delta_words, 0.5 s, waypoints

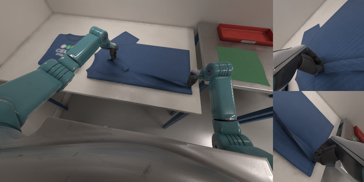R 320 551 333, -3 98 -19, 17 19 97, 0, tips 16 40 124, 21 54 126, 5 53 124. L -156 551 539, -3 98 -19, -17 -20 -97, 0, tips 15 -39 124, 22 -52 126, 4 -51 124. Base. Camera 585, 0 89 46, 100 0 0

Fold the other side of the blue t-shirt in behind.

R right 1 down 1 away 7 tipaway 2 open 64t499467500i499533499m500532501 L right 1 away 8 tipaway 2 open 63t500532499i499467499m500465501 B500500500
